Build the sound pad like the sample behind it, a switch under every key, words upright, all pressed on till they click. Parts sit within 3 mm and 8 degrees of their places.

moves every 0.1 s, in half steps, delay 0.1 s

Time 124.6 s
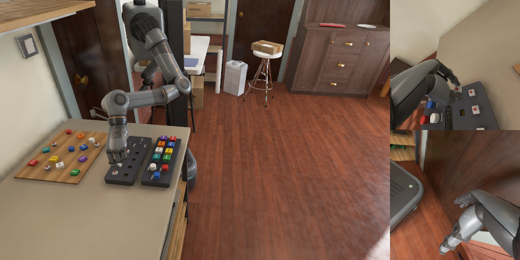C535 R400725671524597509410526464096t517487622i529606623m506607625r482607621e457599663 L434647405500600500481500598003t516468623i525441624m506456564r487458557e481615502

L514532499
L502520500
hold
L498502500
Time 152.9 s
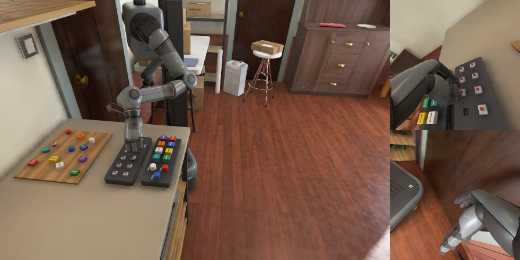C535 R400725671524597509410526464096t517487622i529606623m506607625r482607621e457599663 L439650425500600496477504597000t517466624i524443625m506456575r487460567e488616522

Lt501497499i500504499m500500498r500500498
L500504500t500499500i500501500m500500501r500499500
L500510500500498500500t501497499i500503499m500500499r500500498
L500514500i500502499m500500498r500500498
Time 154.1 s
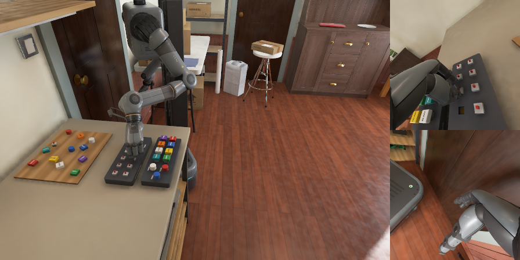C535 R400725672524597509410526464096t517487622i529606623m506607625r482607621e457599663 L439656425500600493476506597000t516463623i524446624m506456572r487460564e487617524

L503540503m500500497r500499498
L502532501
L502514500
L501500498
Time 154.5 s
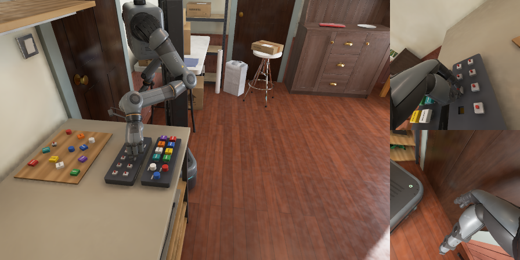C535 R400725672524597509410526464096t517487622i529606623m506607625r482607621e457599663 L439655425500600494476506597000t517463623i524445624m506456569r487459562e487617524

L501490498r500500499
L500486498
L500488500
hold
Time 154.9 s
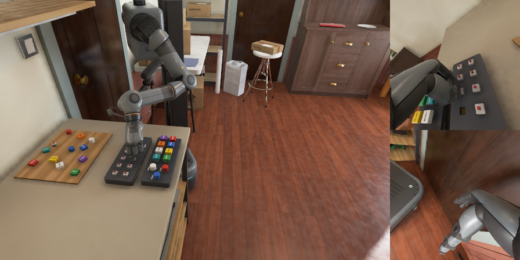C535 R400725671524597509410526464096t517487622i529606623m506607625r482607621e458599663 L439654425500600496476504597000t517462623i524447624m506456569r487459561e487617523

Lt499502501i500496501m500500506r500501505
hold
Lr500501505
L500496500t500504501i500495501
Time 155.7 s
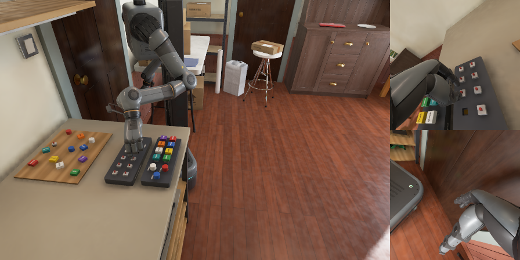C535 R400725671524597509410526464096t517487622i529606623m506607625r482607621e458599663 L438649425501600496478504597010t517472624i525435625m506456575r487460567e488616521

L411466525502534500500
L398476528502538500500
L394484529502538500500
L392490530502540500500
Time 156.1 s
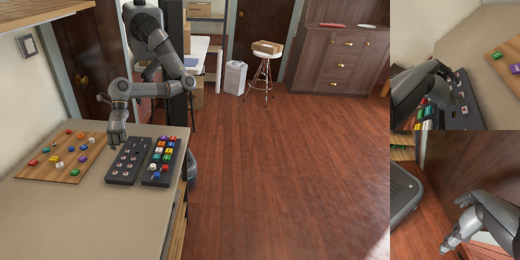C535 R400725671524597509410526464096t517487622i529606623m506607625r482607621e458599663 L418642431500600497503503600015t517475624i525432625m506456575r487460567e484617513

L394494529502540500500e475500455
L394496529502540501500e470500454
L394500529502540501500e463502455
L392502528500540500500e456504455
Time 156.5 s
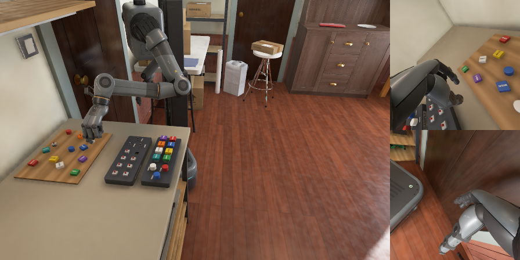C535 R400725671524597509410526464096t517487622i529606623m506607625r482607621e458599663 L394641437500600498532502595015t517475624i525432625m506456575r487460567e477617503

L392504528500538500500e451502456
L394508529502538501500e447502457
L394512529502540501500
L395514527502540500500
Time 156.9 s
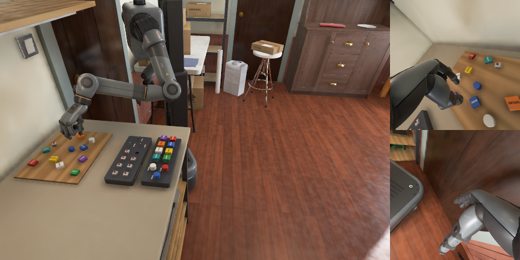C535 R400725671524597509410526464096t517487622i529606623m506607625r482607621e458599663 L371642443500600499558501581015t517475624i525432625m506456575r487460567e466618493

L397520527502538500500
L405526525500534500500
L423530521500528502500
L444532515500520502500
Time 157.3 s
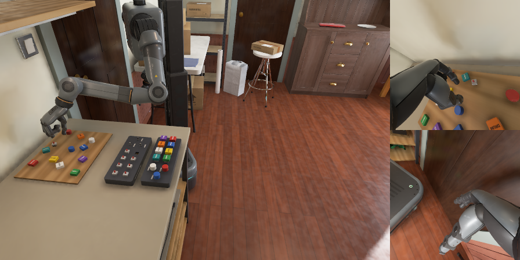C535 R400725671524597509410526464096t517487622i529606623m506607625r482607621e458599663 L350647449501600499578500562015t517475624i525432625m506456575r487460567e453617487

L467530510500512502500
L485524506500506502500
L496514501
hold
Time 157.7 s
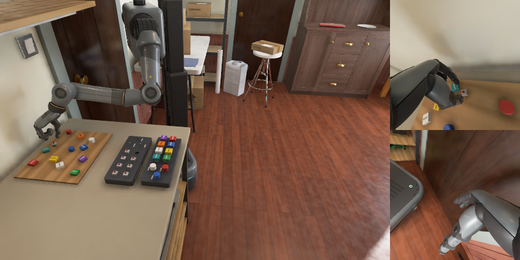C535 R400725671524597509410526464096t517487622i529606623m506607625r482607621e458599663 L343653451500600500583500555015t517475624i525432625m506456575r487460567e450618487

hold
L500500500
L500502500
L498512500
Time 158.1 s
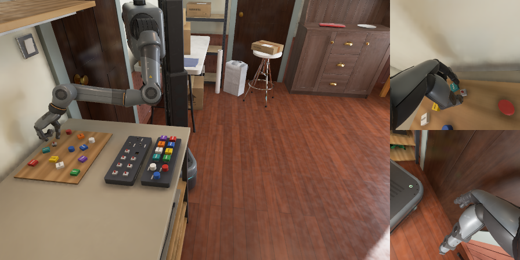C535 R400725671524597509410526464096t517487622i529606623m506607625r482607621e458599663 L343653451500600500583500556015t517475624i525432625m506456575r487460567e450618488

L498522499500498500500
L500526498
L500526498
L500522498
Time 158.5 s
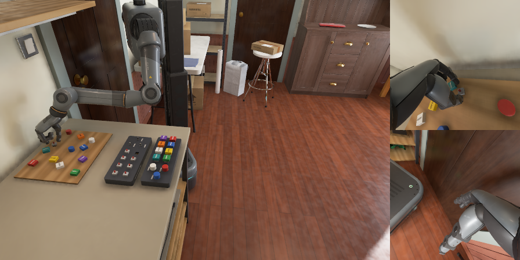C535 R400725671524597509410526464096t517487622i529606623m506607625r482607621e458599663 L343658451500600500583500556015t517475624i525432625m506456575r487460567e450619489

L500514500
L500506500
L500502500
hold
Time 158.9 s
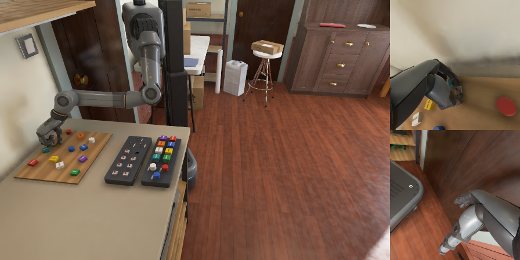C535 R400725671524597509410526464096t517487622i529606623m506607625r482607621e458599663 L343660451500600500583500556015t517475624i525432625m506456575r487460567e449619489

hold
Lt500494500i499505500
Li499511500
Lt500494500
Lt500495500i499505500
Lt501498499
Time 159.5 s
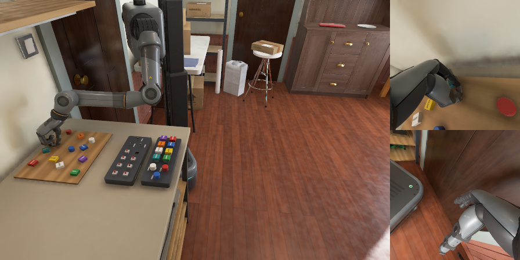C535 R400725671524597509410526464096t517487622i529606623m506607625r482607621e458599663 L343660451500600500583500556006t516470624i525440625m506456575r487460567e449619489

Lt501494498i500505498m500500499r500500499
Lt501491497i499510496m500500497r500500497
Lt501490497i499511496
L500492500m500500497r500500497
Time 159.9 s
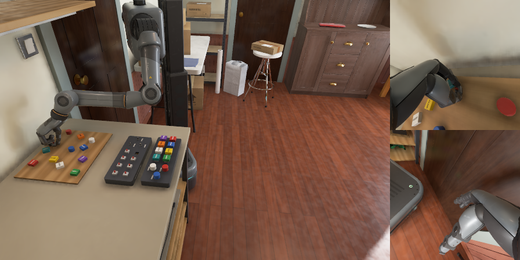C535 R400725671524597509410526464096t517487622i529606623m506607625r482607621e458599663 L343660450500600500583500556004t516469623i525441625m506456573r487460564e449619489

L500478500t502490497m500500497r500500497
L512460499500496500500m500500497r500500497
L532442496500488500500m500500497r500500497
L556438493500480500500
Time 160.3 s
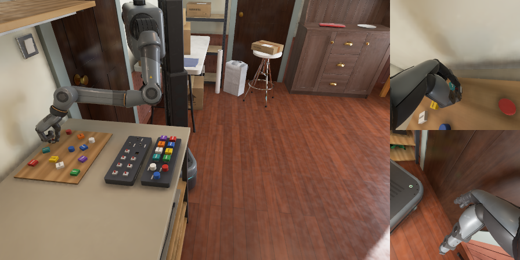C535 R400725671524597509410526464096t517487622i529606623m506607625r482607621e458599663 L346652450499600500580501560003t516468623i525441625m506456569r487460561e452618489

L579446487502472500500m500500497r500500497
L595460485501468498500
L601470484500466498500
L603478484500464500500t503491498m500500497r500499499
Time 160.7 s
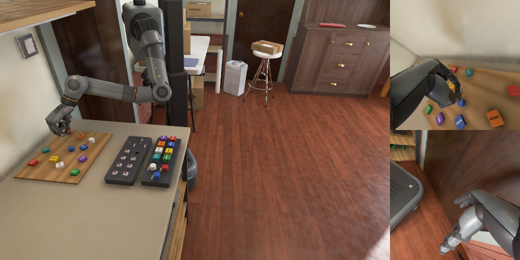C535 R400725671524597509410526464096t517487622i529606623m506607625r482607621e458599663 L365643447500600500565500576003t516468623i525441625m506456566r487460558e464618493

L605484485500462500500e562494537
L605490485500462498500
L605494483501464498500m500499499r500499499
L605498483502464500500
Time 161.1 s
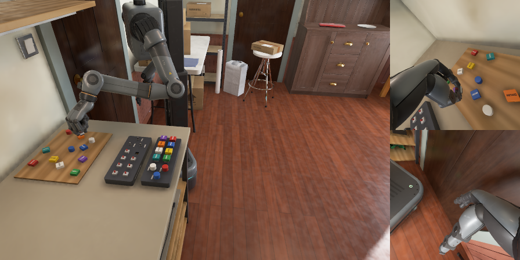C535 R400725671524597509410526464096t517487622i529606623m506607625r482607621e458599663 L388640444499600500541500591004t516469623i525441625m506456564r487459557e477617502

L607500483500462498500
L607504483500462498500
L605506483500464500500e541488550
L603510484500464500500
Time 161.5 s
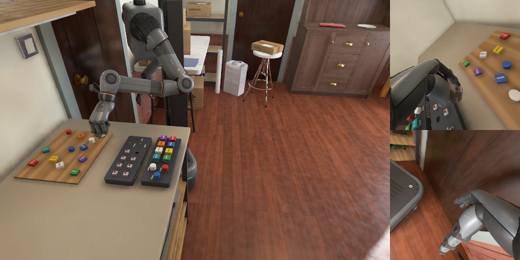C535 R400725671524597509410526464096t517487622i529606623m506607625r482607621e458599663 L411640440499600500515500599004t516469623i525441625m506455564r487458557e487616514

L603516484500464498500
L599522485501466498500
L593528484500468498500
L577536488500472500500e513492536
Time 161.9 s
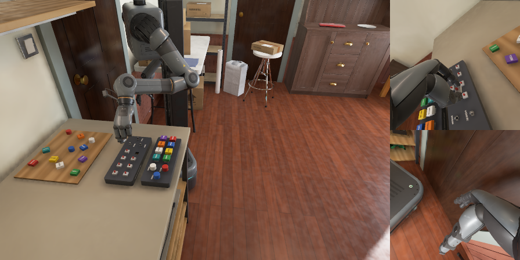C535 R400725671524597509410526464096t517487622i529606623m506607625r482607621e458599663 L433645437500600500489500599004t516469623i525441625m506455564r487458557e491614525

L553542491500480500500
L532538495500490498500
L512532499500496498500
L502520500
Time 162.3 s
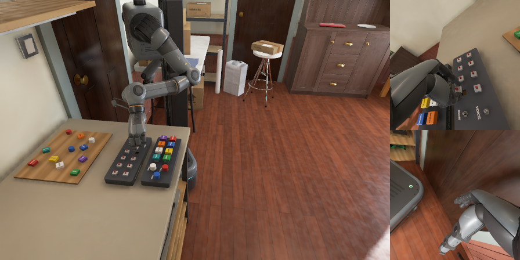C535 R400725671524597509410526464096t517487622i529606623m506607625r482607621e458599663 L441653436500600500479500598004t516469623i525441625m506455564r487458557e492614530

hold
hold
hold
L496504501
L496508499
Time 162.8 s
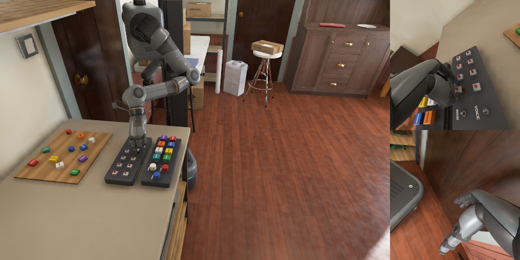C535 R400725671524597509410526464096t517487622i529606623m506607625r482607621e458599663 L440654435500600500479500598004t516469623i525441625m506455564r487458557e492614530

L498510499
L498508499
hold
L500500500
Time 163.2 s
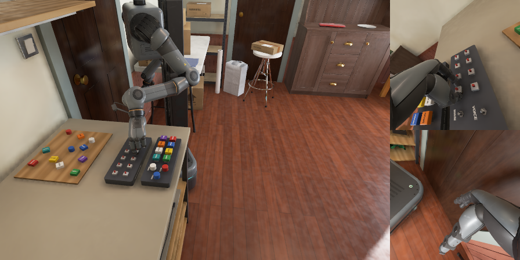C535 R400725671524597509410526464096t517487622i529606623m506607625r482607621e458599663 L440656435500600500479500598004t516469623i525441625m506455564r487458557e491615530

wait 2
Lt502493498i499508497r500499500
Lt501497499i500503499
Lt500501500i500499500r500501500
Lt500501500i500498500r500501500
Lt500502500i500498500
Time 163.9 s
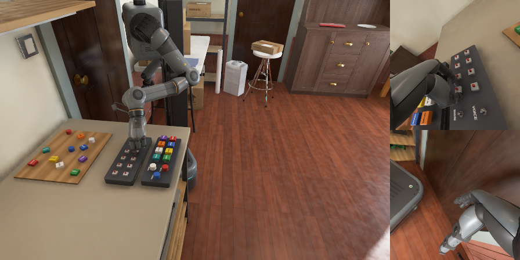C535 R400725671524597509410526464096t517487622i529606623m506607625r482607621e458599663 L440656435500600500479500598007t516470623i525440625m506455564r487459557e491614530

Lt500502500i500498500
Lt500504500i500497500
Lt500503500i500496500m500501503r500500502
Lt500501500i500496500m500501507r500501505
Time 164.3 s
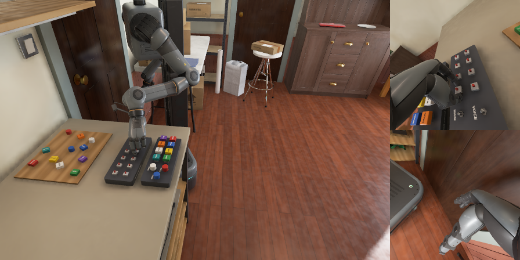C535 R400725671524597509410526464096t517487622i529606623m506607625r482607621e458599663 L440656435500600500479500598011t516473623i525437625m506455564r487459557e491614530

Lt501500500m500502507r500500507
L500498500498498500500m500500507r500501506
L500488502496496499500m500500505r500500505
L499476502494496499500
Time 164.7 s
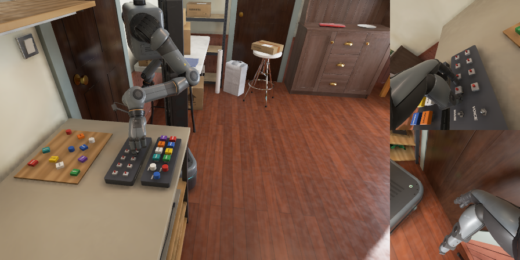C535 R400725671524597509410526464096t517487622i529606623m506607625r482607621e458599663 L440655435500600498478502597012t517474623i525434625m506457573r487460564e491615530

L500474502494498499500r500500502
L502480501
L500490500m500500501
hold
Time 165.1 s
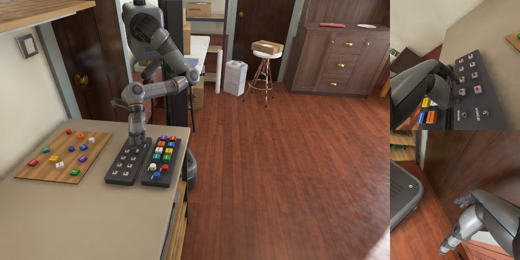C535 R400725671524597509410526464096t517487622i529606623m506607625r482607621e458599663 L440650436501600496477505597012t517474623i525434625m506457574r487460566e491614531

hold
L500500500
Lt500498500i500503500
Lt500496500i500505500
hold
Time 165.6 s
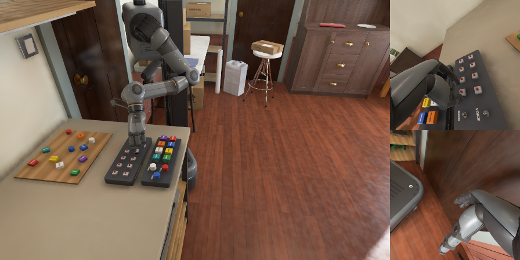C535 R400725671524597509410526464096t517487622i529606623m506607625r482607621e458599663 L440650435501600496477504597009t517472623i525436625m506457575r487460566e491614531

Lt500496500i500505500
Lt500497500i500505500
Lt500497500i500505500
Lt500497501
